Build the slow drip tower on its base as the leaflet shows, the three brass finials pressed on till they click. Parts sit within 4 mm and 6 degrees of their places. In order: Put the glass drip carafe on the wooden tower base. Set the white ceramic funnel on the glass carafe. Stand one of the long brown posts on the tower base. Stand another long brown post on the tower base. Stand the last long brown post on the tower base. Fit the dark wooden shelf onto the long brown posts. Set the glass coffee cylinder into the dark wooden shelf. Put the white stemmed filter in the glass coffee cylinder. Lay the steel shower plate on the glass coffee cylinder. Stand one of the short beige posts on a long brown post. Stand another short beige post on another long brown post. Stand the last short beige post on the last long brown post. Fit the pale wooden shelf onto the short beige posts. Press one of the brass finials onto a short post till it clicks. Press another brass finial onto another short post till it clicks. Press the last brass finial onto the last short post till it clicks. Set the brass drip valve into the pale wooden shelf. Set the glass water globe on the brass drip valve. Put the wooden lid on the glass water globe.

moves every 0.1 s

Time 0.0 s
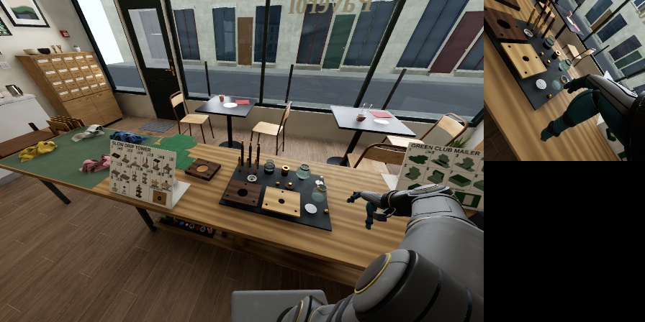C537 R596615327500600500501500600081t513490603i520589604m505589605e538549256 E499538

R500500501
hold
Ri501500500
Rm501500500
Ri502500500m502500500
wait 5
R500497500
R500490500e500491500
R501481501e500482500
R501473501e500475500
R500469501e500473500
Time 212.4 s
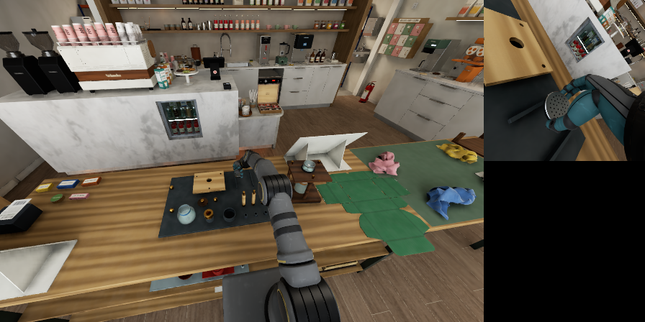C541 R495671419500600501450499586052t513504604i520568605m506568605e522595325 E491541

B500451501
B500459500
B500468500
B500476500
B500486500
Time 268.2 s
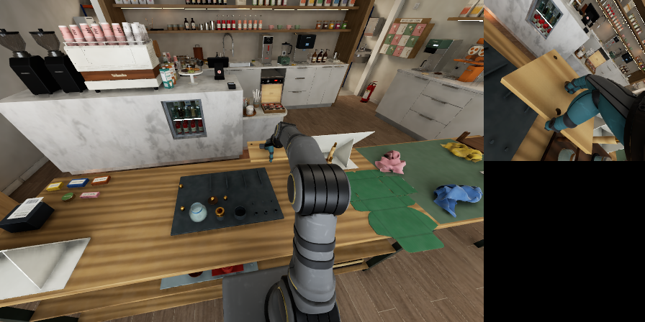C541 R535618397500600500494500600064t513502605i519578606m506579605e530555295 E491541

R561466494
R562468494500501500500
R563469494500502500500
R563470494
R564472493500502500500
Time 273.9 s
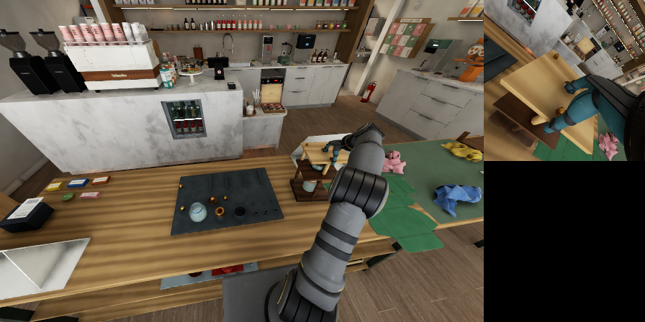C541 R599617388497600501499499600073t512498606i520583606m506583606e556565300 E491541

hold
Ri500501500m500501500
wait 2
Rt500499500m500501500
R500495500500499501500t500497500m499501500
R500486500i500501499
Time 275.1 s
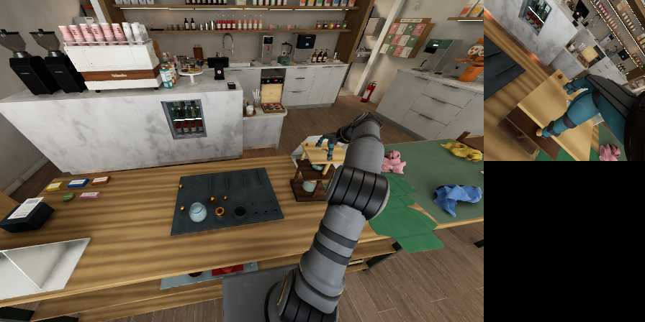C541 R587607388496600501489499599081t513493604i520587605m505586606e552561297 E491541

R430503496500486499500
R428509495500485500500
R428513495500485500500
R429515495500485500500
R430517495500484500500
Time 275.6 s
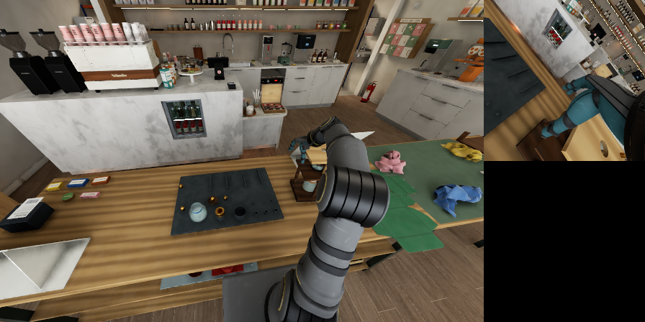C541 R557612386497600501469498595081t513493604i520587605m505586606e542554290 E491541

R430519495500483500500
R430520495500483500500
R430521495500483500500
R431522495500483500500
R432523495500483500500
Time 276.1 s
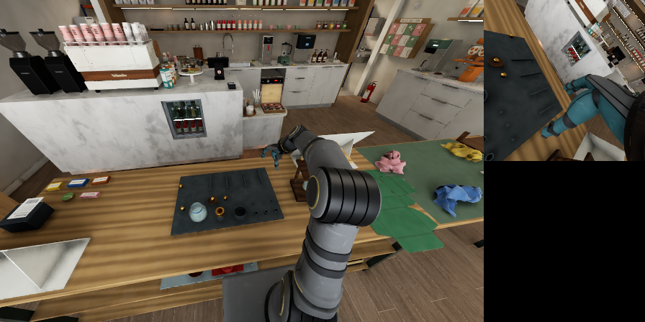C541 R528620385497600500447498584081t513493604i520587605m505586606e537553289 E491541

R432524494500482500500
R432525494500482500500e486505512
R432525494500482500500
R432526493500482500500
R433526493501483500500
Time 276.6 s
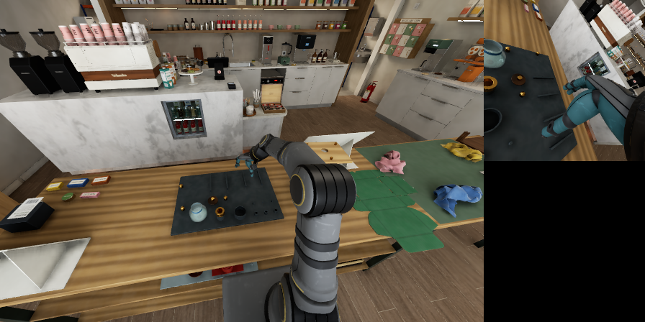C541 R500631383498600499427499568081t513492604i520587605m505586606e532555295 E491541

R434527493501482500500
R434528493501483500500
R434528492500483500500
R434529492500483500500
R434530491500483500500
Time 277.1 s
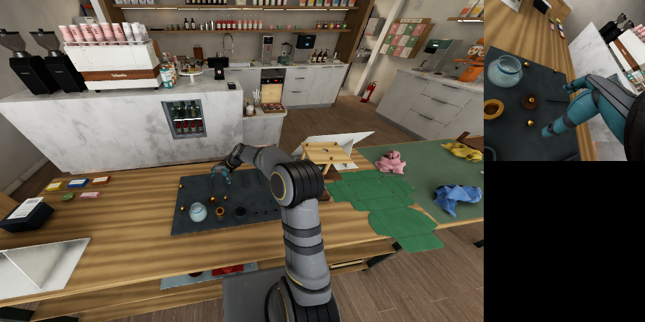C541 R472643380499600499412499548081t513492604i520587605m505586606e525562304 E491541

R435531491501483500500
R435531490501484500500
R436532490501484500500
R437533489500485501500
R438535488500485501500
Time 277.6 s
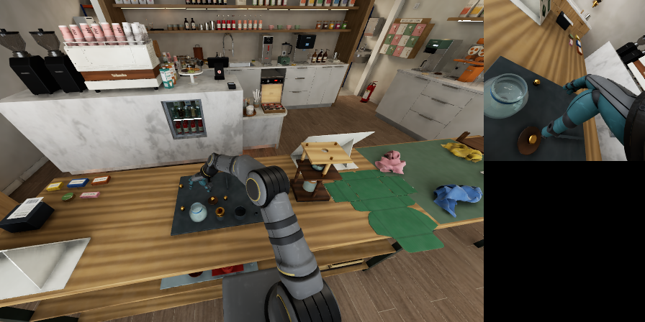C541 R445656377499600499403500526081t513492604i520587605m505586606e514576314 E491541

R440536486501485501500
R443538484501486500500
R451537483501488500500
R461534483501490500500
R474528485500493501500
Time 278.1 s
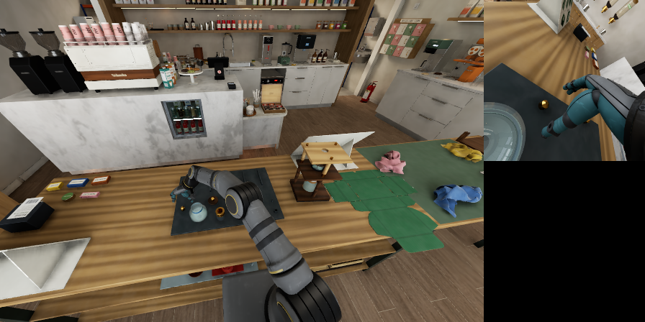C541 R424672371500600500400500508081t513492604i520587605m505586606e500595317 E491541

R486521488500495501500
R494513491500497501500
hold
R500503498
hold
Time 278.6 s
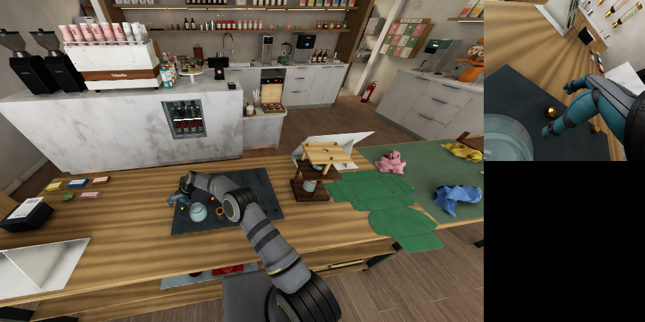C541 R421676368499600500400499504081t513492604i520587605m505586606e497600317 E491541

hold
hold
hold
hold
R502498500
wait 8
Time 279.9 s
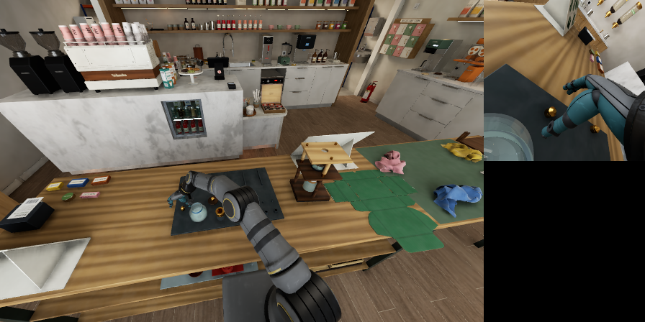C541 R421676368499600500400499504081t513492604i520587605m505586606e497600317 E491541

R502507503500500499500t500508500i500495500m500496499
R503515505t500513500i500490500m500490499
R503522505t500513501i500490500m500489500
R502522503t500513500i500490499m500488500
R502516501t500512500i500489500m500488500
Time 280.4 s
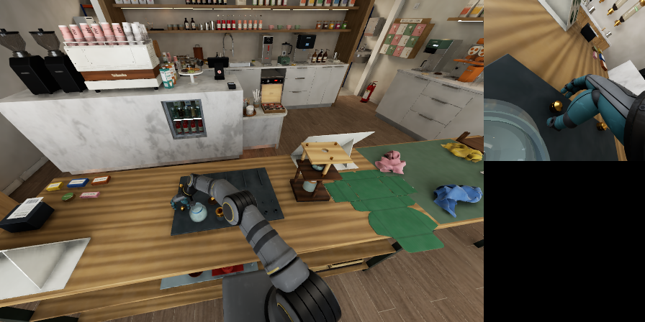C541 R421683369500600499400500504050t513509605i520572605m505572605e496605318 E491541

Ri500489500m500489500
Rt500503500i500498500m500498500
Rt500499500i500499500m500499500
Rt499500500i500498500m500499500
Rt500507499i500494499m500495499
Rt500505500i500495500m500495500
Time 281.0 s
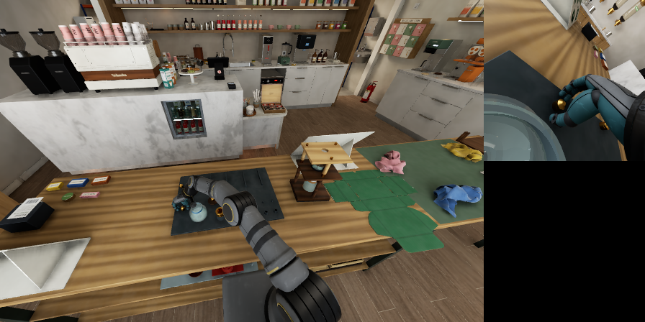C541 R422685369500600500400500504036t513515604i520564605m505564605e496607318 E491541

Rt500508500i500492500m500491500
Rt500509500i500489500m500489500
Rt500504500i500498500m500499500
Rt500499500i500499500m500499500
Rt500503500i500497500m500497500
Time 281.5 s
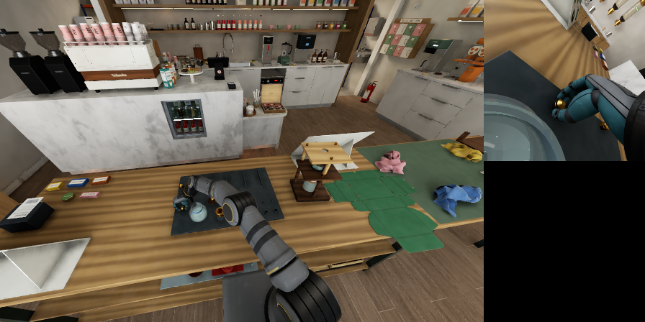C541 R422685369500600500400500504020t513524604i520556605m505556605e496607318 E491541

Rt500503499i500498499m500498499
Rt501510497i499495498m500495498
Rt501516495i499493498m500493497
Ri499492498m500492497
hold
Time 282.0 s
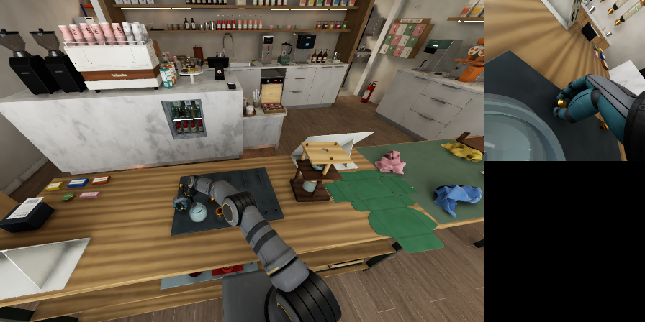C541 R422685369500600500400500504013t513528604i520553605m505553604e496607318 E491541

hold
Rt501514495
hold
R501497500
R502490500501501500500
